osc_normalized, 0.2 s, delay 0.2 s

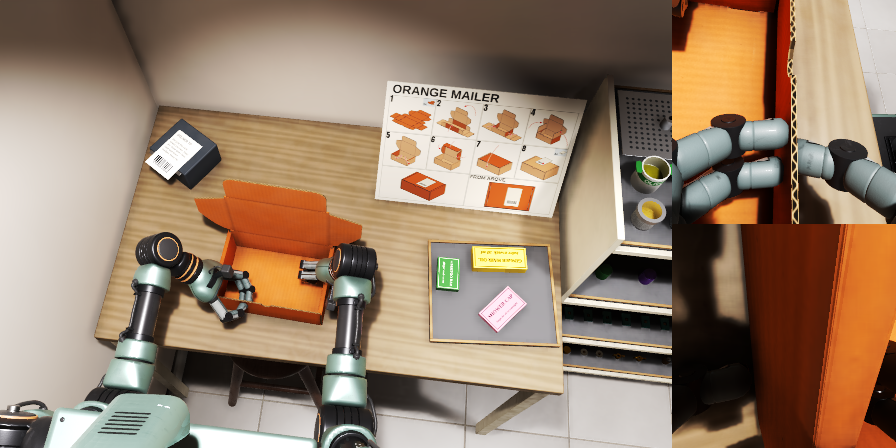R 543 -101 14, 18 29 -94, 0 95 30, 33, tips 0 -26 129, 12 25 131, -12 25 130. L 450 51 56, -15 -69 -71, -99 9 13, 0, tips 0 10 128, 12 -5 130, -12 -6 130. Base. Camera 41 -193 1398, 42 5 -91, 12 -99 0

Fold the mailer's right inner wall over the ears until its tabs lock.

[0.000, 0.000, 0.000, 0.000, 0.000, 0.000, 0.66, 0.000, -0.011, 0.001, 0.000, -0.024, 0.000, 0.000, -0.024, 0.000, 0.000, 0.000, 0.000, 0.000, 0.000, 0.000, 1.00, 0.000, 0.000, 0.000, 0.000, 0.000, 0.000, 0.000, 0.000, 0.000, 0.000, 0.000, 0.000]
